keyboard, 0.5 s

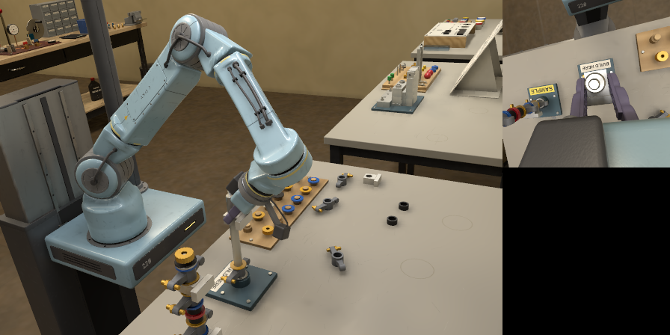R -82 478 786, -56 76 32, 50 0 87, 28. Base. Camera 666, -4 43 90, 100 9 0

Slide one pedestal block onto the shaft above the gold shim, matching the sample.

> d1 f78 x9
